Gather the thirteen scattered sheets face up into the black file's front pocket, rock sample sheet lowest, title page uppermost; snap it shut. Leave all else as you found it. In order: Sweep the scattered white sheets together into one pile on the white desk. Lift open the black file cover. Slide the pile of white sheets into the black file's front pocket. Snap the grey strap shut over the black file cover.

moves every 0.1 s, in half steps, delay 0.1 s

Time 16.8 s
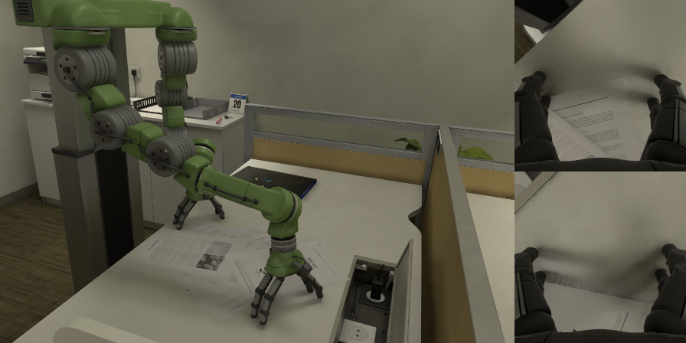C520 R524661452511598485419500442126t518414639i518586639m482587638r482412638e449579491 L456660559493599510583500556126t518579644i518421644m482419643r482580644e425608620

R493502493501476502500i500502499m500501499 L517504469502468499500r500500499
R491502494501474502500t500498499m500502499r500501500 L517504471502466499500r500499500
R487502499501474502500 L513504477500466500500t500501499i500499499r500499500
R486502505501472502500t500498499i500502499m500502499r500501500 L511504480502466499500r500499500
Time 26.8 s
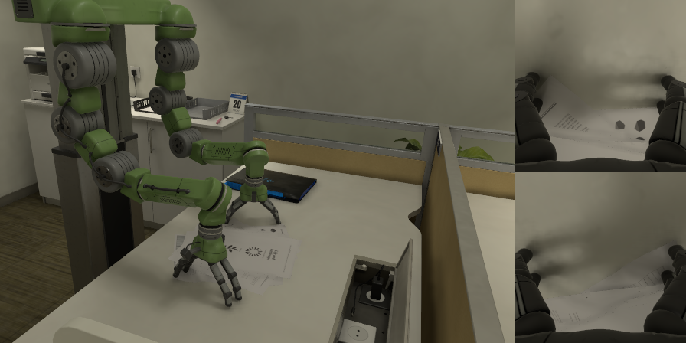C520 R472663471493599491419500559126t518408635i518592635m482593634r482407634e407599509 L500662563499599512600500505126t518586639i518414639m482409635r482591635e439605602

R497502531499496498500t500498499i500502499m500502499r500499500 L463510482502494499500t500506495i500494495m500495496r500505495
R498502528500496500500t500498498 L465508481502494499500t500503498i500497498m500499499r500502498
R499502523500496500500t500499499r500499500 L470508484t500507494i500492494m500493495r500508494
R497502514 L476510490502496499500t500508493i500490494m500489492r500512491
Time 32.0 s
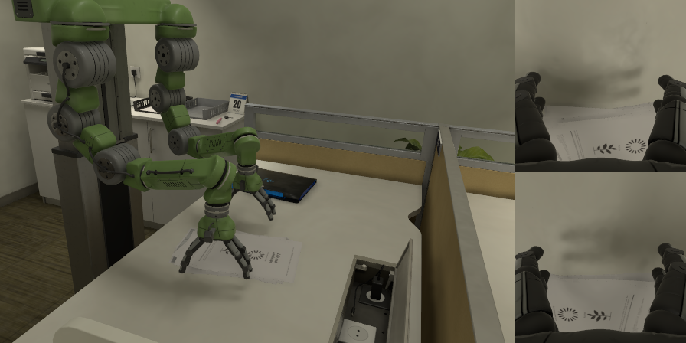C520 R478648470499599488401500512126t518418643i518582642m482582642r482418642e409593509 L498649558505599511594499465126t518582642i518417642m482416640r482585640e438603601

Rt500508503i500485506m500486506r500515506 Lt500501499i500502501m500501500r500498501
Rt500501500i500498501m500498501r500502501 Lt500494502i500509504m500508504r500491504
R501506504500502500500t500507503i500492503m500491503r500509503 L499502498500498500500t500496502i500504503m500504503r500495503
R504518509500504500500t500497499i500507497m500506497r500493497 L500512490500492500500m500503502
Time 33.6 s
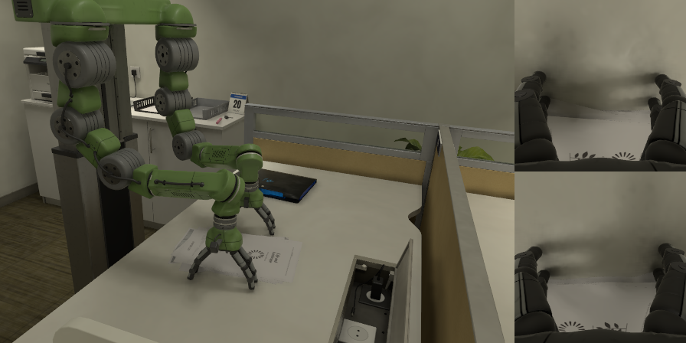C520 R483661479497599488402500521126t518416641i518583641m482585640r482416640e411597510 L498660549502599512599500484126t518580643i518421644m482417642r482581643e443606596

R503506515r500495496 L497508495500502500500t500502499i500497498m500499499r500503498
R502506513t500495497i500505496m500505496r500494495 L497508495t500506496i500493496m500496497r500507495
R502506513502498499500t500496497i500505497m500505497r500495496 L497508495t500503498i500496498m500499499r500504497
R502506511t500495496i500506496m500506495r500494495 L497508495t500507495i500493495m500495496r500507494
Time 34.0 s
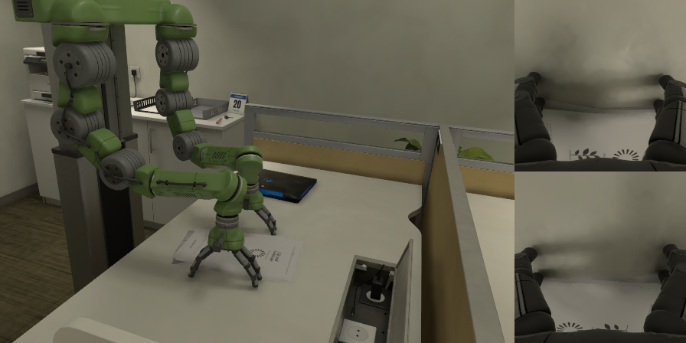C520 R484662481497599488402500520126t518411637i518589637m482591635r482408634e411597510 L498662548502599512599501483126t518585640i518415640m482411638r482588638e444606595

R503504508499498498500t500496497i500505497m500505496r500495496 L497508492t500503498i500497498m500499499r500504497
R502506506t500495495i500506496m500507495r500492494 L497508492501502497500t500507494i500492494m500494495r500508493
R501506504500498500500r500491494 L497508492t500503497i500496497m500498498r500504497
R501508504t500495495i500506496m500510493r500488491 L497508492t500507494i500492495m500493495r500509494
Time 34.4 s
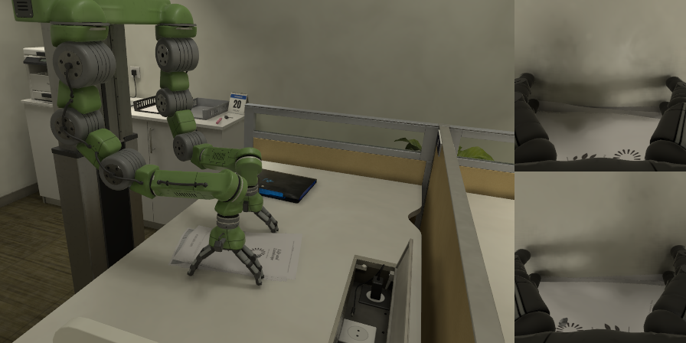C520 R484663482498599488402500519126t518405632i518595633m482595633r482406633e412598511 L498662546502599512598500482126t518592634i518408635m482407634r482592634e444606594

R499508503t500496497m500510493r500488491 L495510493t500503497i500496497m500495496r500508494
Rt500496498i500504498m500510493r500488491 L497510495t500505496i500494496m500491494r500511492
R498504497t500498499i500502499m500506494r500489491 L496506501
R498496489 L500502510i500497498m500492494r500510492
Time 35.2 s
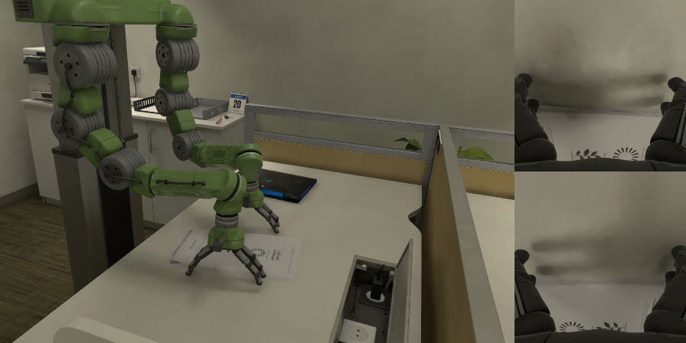C520 R483656476498599488402501518126t518410636i518590636m482592635r482407634e412596509 L499656551503599512598499482126t518587638i518413638m482411637r482590637e442605597

R495442479t500506504i500490507m500490506r500511508 L501442523t500493505i500504503m500504503
R498470489t500504503i500495504m500494504r500507505 L502468511t500498502i500503502m500504503r500496503
R498492497t500504502i500495503m500495504r500507504 Lt500498501i500503502m500504503r500496503
Rm500496503 Lt500500499m500503502r500497502
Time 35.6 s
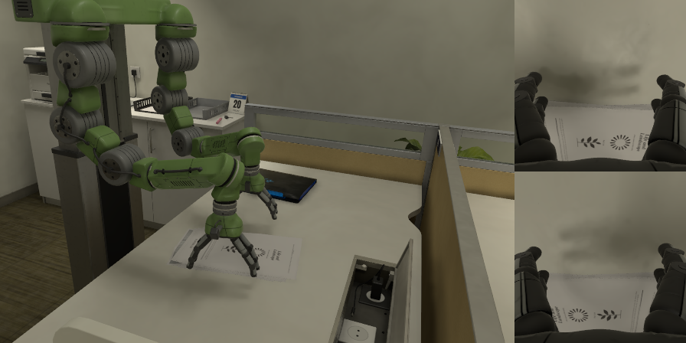C520 R483649474498599488402500519126t518418642i518582642m482584640r482417642e412593508 L499649554503599512598499482126t518581642i518418642m482418642r482583642e442602597

Rt500500499i500496502m500498501 L498500501t500491504i500515506m500515506r500485506
Rt500506502i500486505m500488504r500512505 Lt500501499i500501500m500503501r500497501
R493504505500504500500t500502502i500497502m500495503r500503502 L501502497500504500500t500494502i500510503m500512504r500488504
R484514516500512500500i500501500m500498502 L510510486502514499500t500500501i500497500m500497500r500503500
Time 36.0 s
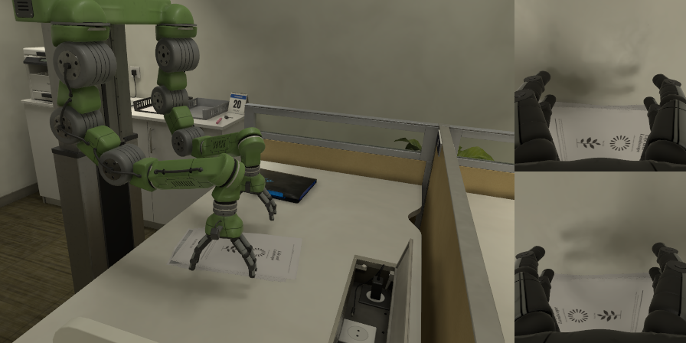C520 R483649474498599488402500519126t518423644i518573646m482576644r482426646e412593509 L500649553503599512598500481126t518577643i518426645m482427646r482574645e442602597

R468518534500528500500t500500501 L527514469504528499500i500497500m500496499
R446510556500548500500 L547508445506548498500
R423504579500566500500 L566502423508566497500m500498499
R404500597500582500500 L581498406508582494500
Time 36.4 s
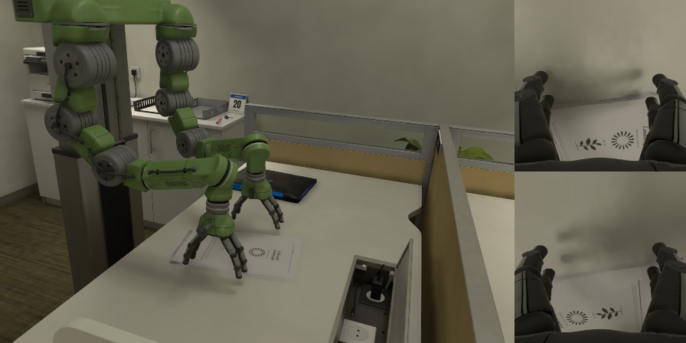C520 R473652484495599489412501548126t518423645i518577645m482577645r482423645e402596513 L509651543508599515588501452126t518577645i518423645m482423645r482577645e450601588

R393500610500594500500 L588498396507592493500
R390500612501598502500 L591496392505596489500
R390502612503596501500 L590496394502594489500
R397500607503590501500 L588498398501590487500
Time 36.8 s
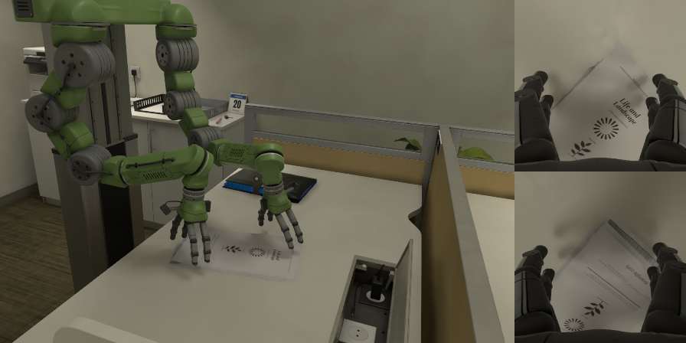C520 R451652506490599494460502592126t518423645i518577645m482577645r482423645e381598517 L527651522521597511542501409126t518577645i518423645m482423645r482577645e463594572

R406504596504582502500 L580502411499582488500
R422514580504568502500 L565510426498568489500
R441524562504552502500 L550520446497552492500
R462536543503534501500 L532534466497534495500
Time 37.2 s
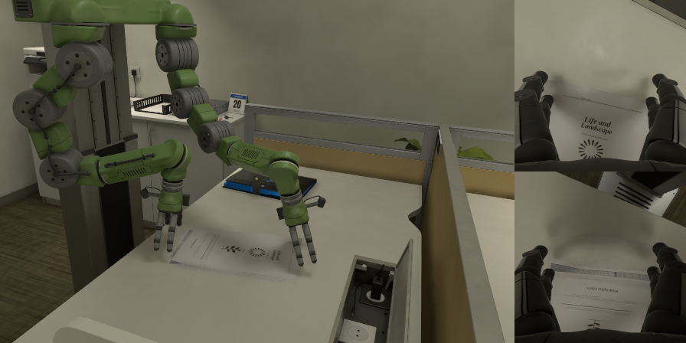C520 R435654523489599500508501600126t518423645i518577645m482577645r482423645e367600513 L541653506529596500494501400126t518577645i518423645m482423645r482577645e471587563

R478538525503520501500 L518538483497520495500
R491530511 L507530493
R502518503t500499499i500501499m500501499r500499499 L496516501498502501500t500501499i500499499m500499499r500501499
R519508499500500500500 L479508505500500507500
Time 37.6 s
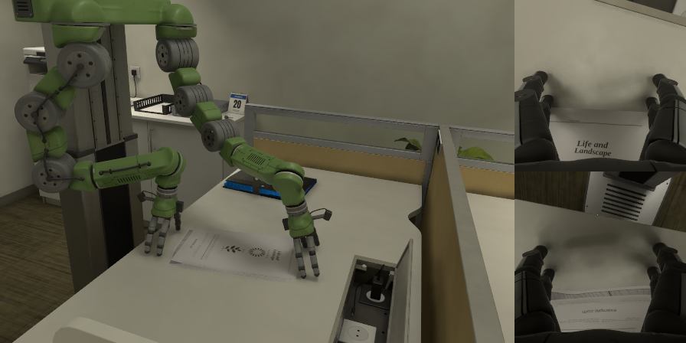C520 R433660526488599502517500599126t518422645i518577645m482578645r482422645e364601511 L544659503530595496486500401126t518577645i518423645m482423645r482578645e473586562

R534504496t500497498i500504498m500503498r500497498 L465508509501502512500t500504498i500496498m500496498r500503498
R552504494500502500500m500503498r500497498 L451508510502504513500m500496498r500503498
R556504493500504500500t500496498i500504498m500504498r500496498 L451508510502506513500t500504498i500496498m500495498r500504498
R552504494500504500500t500497498i500503498m500503498r500496498 L460508508502506513500t500504498i500496498m500495497r500505497
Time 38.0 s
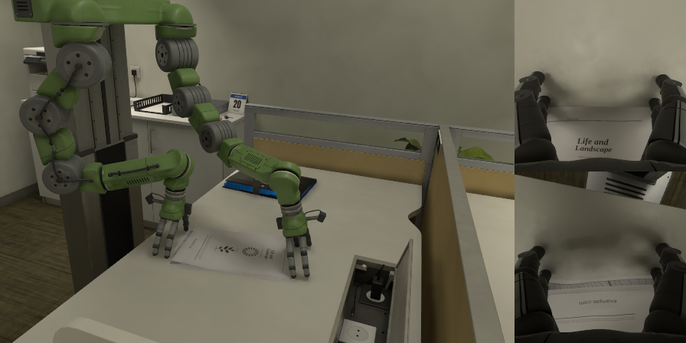C520 R442661525488599502518500598126t518419643i518581643m482583642r482417641e373604514 L535660504522597496483500401126t518581643i518419643m482418642r482582642e471588564

R537504497t500497498i500503498m500503498r500497498 L475508505503506515500t500502498i500497498m500497498r500503498
R523502499500502500500 L488508504503504515500t500503498i500497498m500497498r500503497
R507500500 L498504501504502512500i500498498m500498498
R494496502i500501499 L509498499m500499499
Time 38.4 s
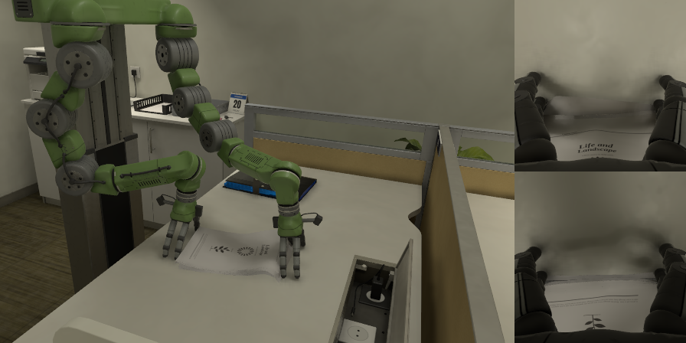C520 R447661524488599503520500598126t518416641i518584641m482586639r482414639e378605515 L533661504513599497480500402126t518585640i518416641m482413639r482587639e473586562

R479482505t500504502i500496502m500495503r500505503 L518482498t500495503i500504503m500506504r500496503
R467458508 L529456497m500506504r500496503
R462438509t500503502m500495503r500505503 L535436495m500506504r500495503
R467430508t500504501i500493503m500492503r500507503 L531428496t500499500i500504502r500498501
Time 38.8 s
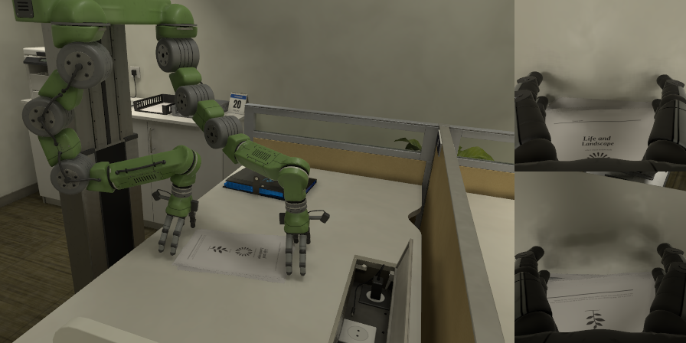C520 R442654525489599503520500598126t518420643i518580643m482582642r482418642e373602514 L538654503512599498480500402126t518580643i518419643m482418642r482583641e477581560

R477444506t500498500i500500501m500499501r500500501 L519442496t500495502i500511504m500510504r500491504
R489470505t500501500i500495502m500495502r500505502 L509468499t500499500i500501500m500501500r500497502
Rt500510504i500483506m500483506r500518506 Lt500498501i500505502m500507503r500495503
Rt500500501i500502499m500502500r500499500 L499498503t500502499i500495498m500496499r500502500
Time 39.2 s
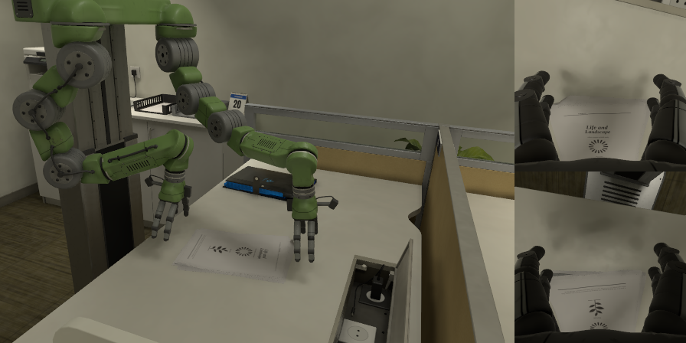C520 R439647526489599503520500598126t518424644i518573646m482573646r482427646e371599513 L541647503512599498480500402126t518578644i518424645m482423645r482578644e479577559

Rt500496499
R498498501 Lm500496498r500502499
L498498501t500501500
Rm500501499r500499499
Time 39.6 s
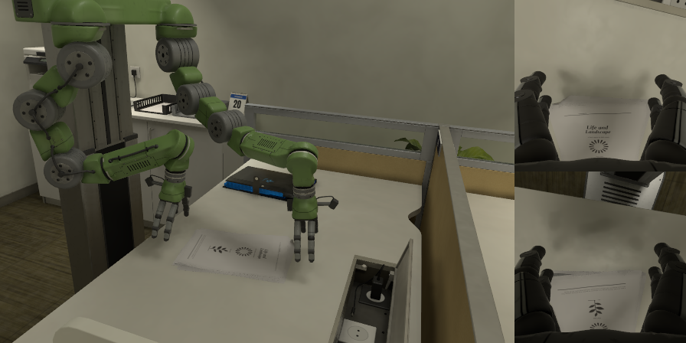C520 R439647526488599503520500598126t518420643i518580643m482580644r482420644e372599513 L541647503512599498480500402126t518580643i518421644m482420643r482580643e479578559

hold
Rt500502501i500499501m500498501r500502501 Lt500499500i500501500m500501500r500499500
R505510494500494500500m500499500r500501500 L492510510500494500500t500499501r500499501
R513524484500484500500 L484522519500484500500
R533528463500466500500 L466528538500464500500
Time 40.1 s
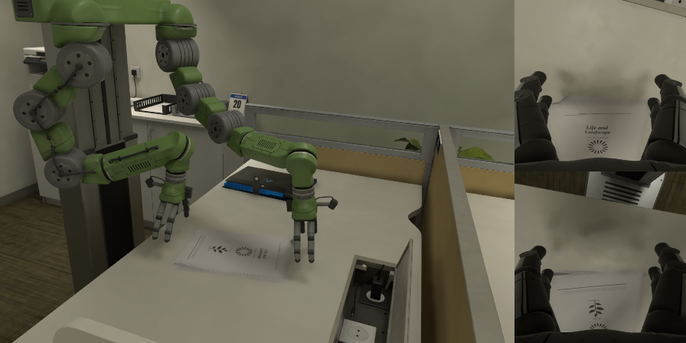C520 R441649524488599502515499599126t518421644i518579644m482578644r482422644e373599514 L539649504512599498485500401126t518579644i518422644m482421643r482579644e478580560

R552522442499446498500 L446520556500446500500i500499500
R572510421499426498500 L426512580500426500500
R584504406497410499500 L414504593500412500500
R592498398497402499500 L405502602500402500500
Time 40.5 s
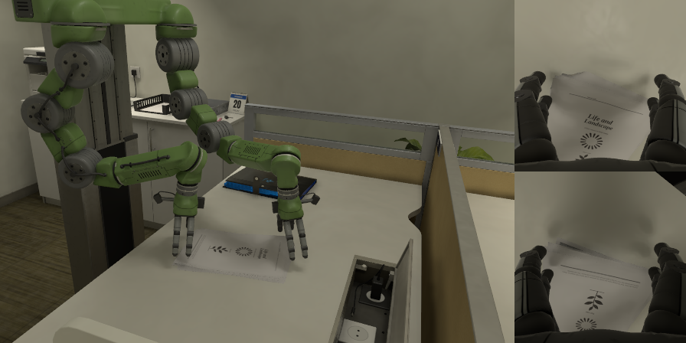C520 R454652509488599497468499595126t518421644i518579644m482579644r482421644e385599517 L526652519513599504532499405126t518579644i518421644m482421643r482579644e465592572

R594496394499402498500 L405500602501402502500
R593496395498404497500 L408502600501404502500
R588498398498408497500e578480476 L412502594501408502500e462520540
R575504415496420498500 L423506582502420503500e446524559
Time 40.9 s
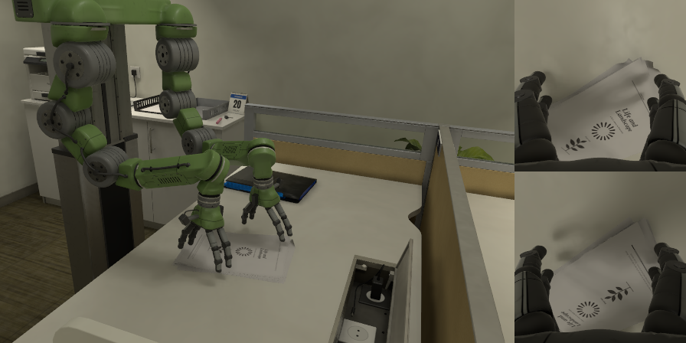C520 R473652487493599491416499554126t518421644i518579644m482579644r482421644e403596513 L508652539508599510584499446126t518579644i518421644m482421643r482579644e450601588

R560510432498436497500 L439514566501436502500e455518551
R542526452498454497500 L455530551501454502500
R527534469498470497500 L471536532501470502500
R513536484499484498500 L484536516501484502500
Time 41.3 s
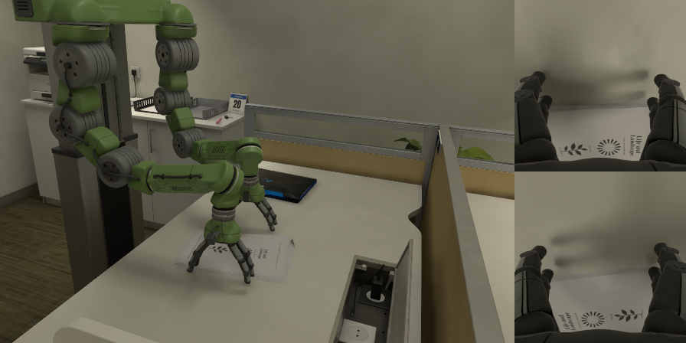C520 R482657476497599489402500522126t518421644i518579644m482579644r482421643e411596509 L498657549503599512598499478126t518579644i518421644m482421643r482579644e442604597

R505526494t500498499i500501499m500501500r500498500 L493528507t500501499m500499500r500501499
R501514502 L497514499i500499500
L499506498
R497504507t500496497i500504497m500504497r500497497 L498506497t500504497i500496497m500496497r500504497
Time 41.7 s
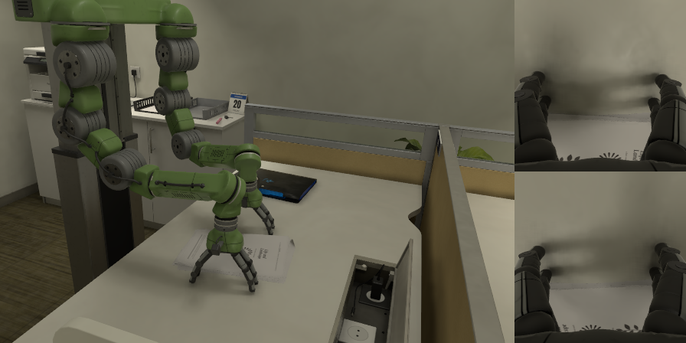C520 R483661475498599489402500519126t518420643i518579644m482580643r482419643e412597509 L498661550503599512598500481126t518580643i518420644m482420643r482580643e442605597

R500506510t500501500i500501500m500501500r500501500 L497506495t500501500i500500499m500499500r500501500
R501506512t500496497i500505497m500506496r500495496 L496508491t500505497i500495496m500494496r500506496
R501506512t500499500i500501500m500502499r500498499 L496508491t500501500i500499500m500498499r500502499
R501508512t500494496i500506496m500506495r500493495 L496508491t500505496i500494496m500494495r500507495
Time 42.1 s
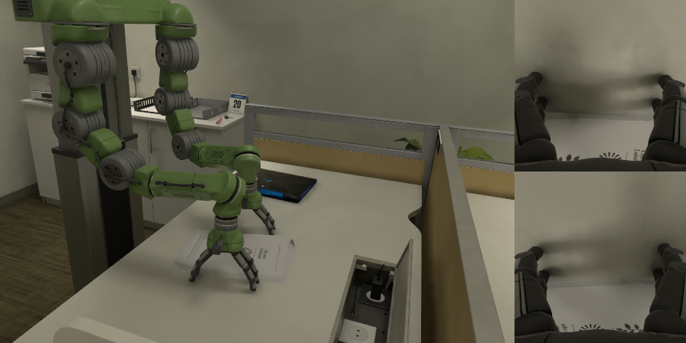C520 R483661477498599488402500519126t518416641i518583642m482586640r482415640e412597509 L497661548503599512598500481126t518584641i518416641m482414639r482586639e442605596

R501508512t500499499i500502498m500502497r500497497 L496508491t500501499i500499499m500498498r500502498
R499508513t500495496i500505496m500505495r500494495 L496510491t500505496i500495496m500495496r500505495
R499508513t500498498i500501499m500502498r500498498 L496508491t500502498i500499499m500499499r500501498
R499508513t500494495i500507495m500506495r500493494 L494508492t500506495i500493495m500495495r500505495
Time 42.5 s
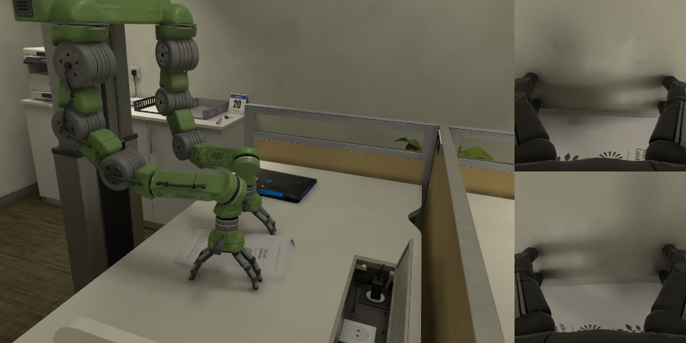C520 R484663479498599488402500519126t518412638i518587638m482591635r482409635e412598510 L497663546502599512598500481126t518588638i518413638m482408635r482592635e443606595

R499506513t500497498i500504497m500504497r500496497 L494508492t500503498i500496497m500498498r500503498
R499508513500500500500t500493494i500509494m500509493r500490493 L494508492t500507495i500490494m500492495r500509494
Rt500492493i500510494m500514490r500486490 L497508492t500508493i500490494m500487491r500514490
R498504501i500508495m500515489r500486489 L498506501i500493496m500488491r500513490
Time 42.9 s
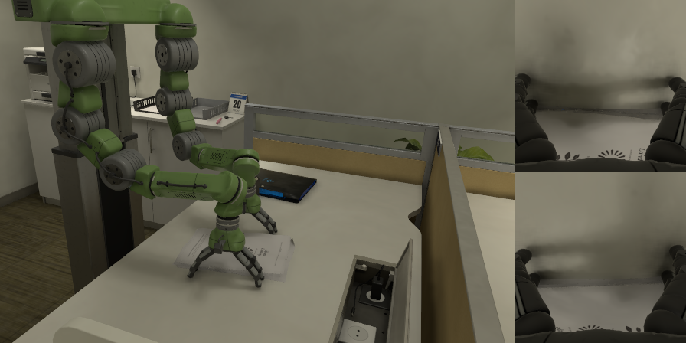C520 R484663481498599488402500519126t518405631i518597632m482595633r482404632e412598510 L497663545502599512598500481126t518596632i518403632m482402631r482597632e443606594

R496498491t500501501i500499500m500506496r500495496 L501498512t500497502i500501500m500496497r500505496
R492476478t500509508i500490506m500490506r500508505 L503476525t500489509i500509505m500509505r500492505
R490448468t500511509i500487508m500487508r500513508 L504450534t500488510i500512508m500513508r500487508
R492432467t500511509i500488508m500488508r500513508 L503434537t500488508i500512508m500513508r500487508
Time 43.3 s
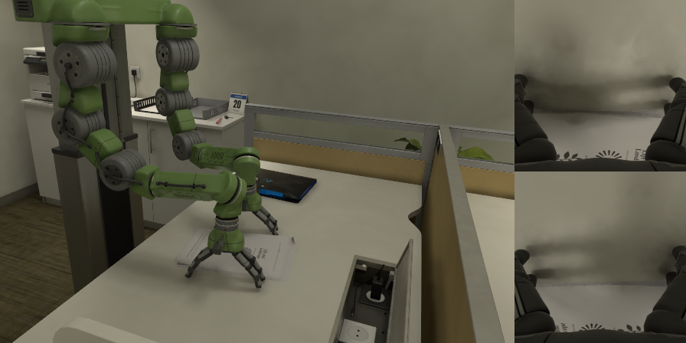C520 R483659477498599489402500519126t518410636i518591636m482592635r482407635e411597509 L497659549503599512598500481126t518588638i518408635m482407634r482593635e442605597

R492430471t500510507m500490507r500511507 L502432530t500495503i500511507m500512508r500489507
R496450483t500504503m500495504r500504504 L504450519t500496502i500506504m500505503r500495503
R498476494t500503502i500496503m500494504r500503503 L503476508t500498502i500505503m500504503r500497503
Rt500499499i500499500m500498501r500501500 Lm500503503r500497503
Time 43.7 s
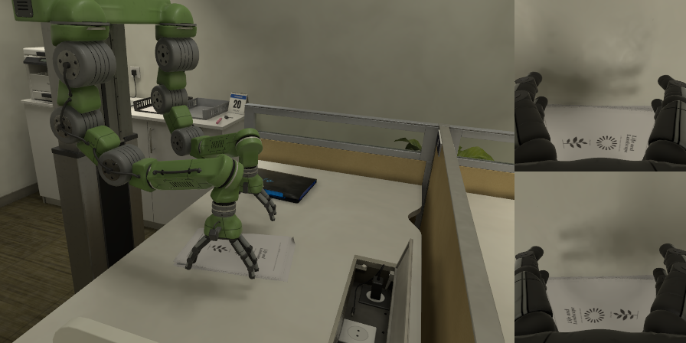C520 R482649473498599488402500519126t518419643i518582642m482582642r482416642e412593508 L498649553503599512598500481126t518581642i518419642m482417641r482584641e442602598

R500500500t500507503i500488505m500486506r500513505 Lt500498501r500496502
Rt500501501i500498502m500498501r500503502 Lt500498501i500506503m500505502r500494503
Rt500505502i500491504m500490504r500510505 Lt500501500i500499500m500502501r500499501
Rt500498499i500503499m500504498r500497499 Lt500499500i500503501m500505502r500497501
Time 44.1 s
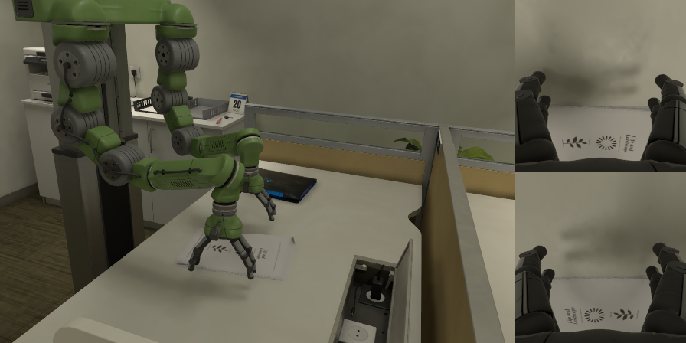C520 R482649472498599488402500519126t518422644i518577645m482576645r482423645e412593508 L498649553502599512598500481126t518580643i518422644m482421644r482579644e442602598

L496498501t500499500i500498499m500499500r500501500
Lt500499500
Lt500501500r500502499
hold
hold
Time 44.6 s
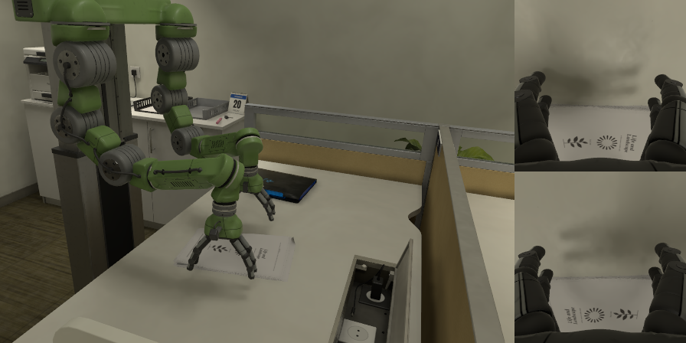C520 R482649472498599488402500519126t518420643i518579643m482579643r482421643e412593508 L498649553502599512598500481126t518580643i518420643m482420644r482580643e442602598

R491508511500508500500t500504502i500497502m500498501r500503502 L508508490500508500500t500496502i500503502m500504502r500496502
R480516524500522500500m500497502 L519514478502520499500t500495502i500505502m500507503r500495502
R460516544500542500500t500503502i500497502r500503502 L534512455502542499500t500489505i500515506m500517506r500484506
R443506566500560500500t500499500i500498501m500501500 L550504432503560498500t500501500i500502501m500502501r500499501
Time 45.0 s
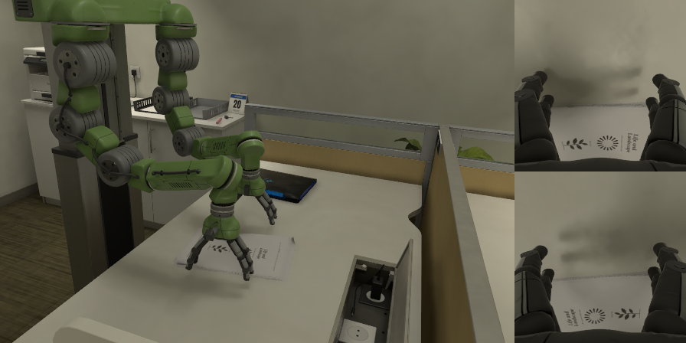C520 R479651477496599489406500534126t518423645i518577645m482577645r482423645e409595510 L502651548504599513594500467126t518574646i518426646m482428647r482573646e445602594

R424502587500578500500t500505502i500491503m500494502r500509503 L567498410503578498500t500502500m500496499
R414498598500590500500t500501500i500499500m500499501r500501500 L578498398504590495500
R410500606501596502500 L584496389503596493500
R410500606503596501500i500504499 L584496389503598493500
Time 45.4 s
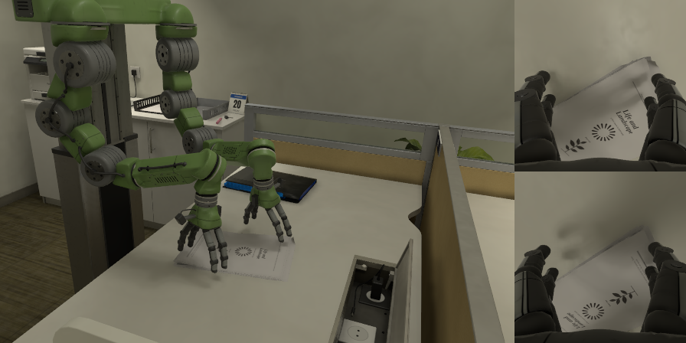C520 R463651496491599492441501581126t518425645i518574646m482576646r482426646e393598516 L517651528513598511559501420126t518576646i518425646m482425646r482576646e457596579

R412502602503594501500t500499500 L582496393500594493500i500499500
R418502596503588501500r500499500 L577498403498588494500
R429508580501574502500 L564506420495574493500
R443518566502560503500 L551516436495560493500
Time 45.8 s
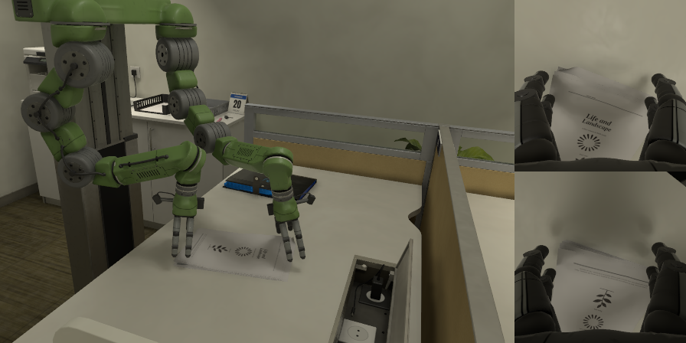C520 R446652515489599498497501600126t518424645i518576646m482576646r482424646e377600516 L533652508520598502503501400126t518576646i518424646m482425646r482576646e469587565

R461532546504540502500 L534530457497540495500
R477540530503524501500 L521536474498524497500
R489534515502512499500 L510534490499512498500
R497522507 L503522498
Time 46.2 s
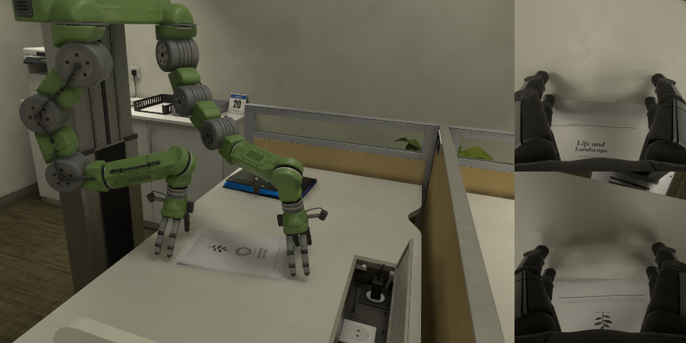C520 R441659522489599502518500598126t518424645i518576646m482576646r482424646e371603515 L538658501522598497482501402126t518576646i518424646m482424646r482576646e474583560

R506510501 L495510503498500501500
R513502498 L485504506500500507500
R522502497m500499500 L476504507501500509500
R528502495 L473504506502500511500
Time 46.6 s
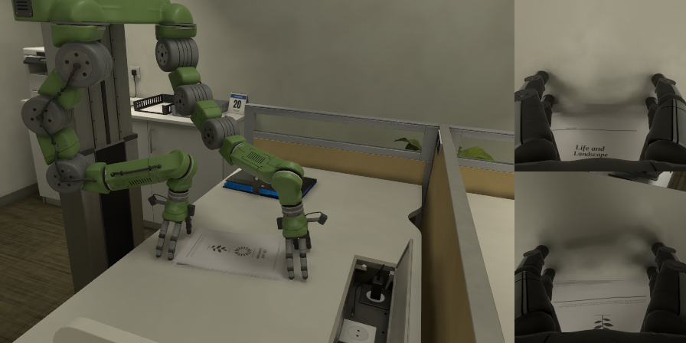C520 R443660521489599502519500598126t518424645i518576646m482577645r482423645e374603515 L535659501518598497482500402126t518576646i518424646m482424646r482577645e474584560

R527500496 L474504508502500511500
R518500498 L480502506501500509500m500501500r500498501
R504498499m500498501r500502501 L493498505500500507500
R489490502 L508492502
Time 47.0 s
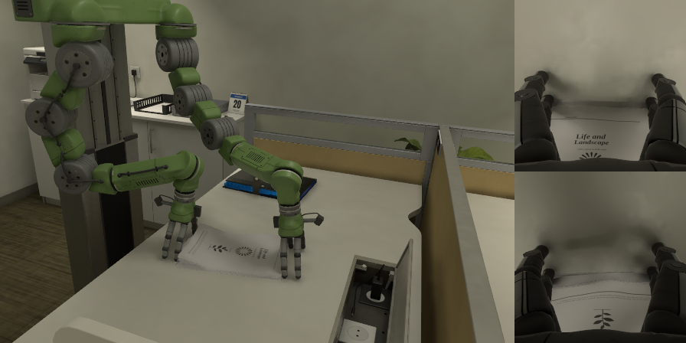C520 R447660521489599502518500598126t518424645i518576646m482577645r482423645e377604516 L532660502513599498481500402126t518576646i518424646m482423645r482577645e474584560

R475468505 L525468497m500501500
R464444508r500501500 L534442493
R464432508m500501500e475464495 L532428493e516478491
R471434508m500501500r500499500 L523434499
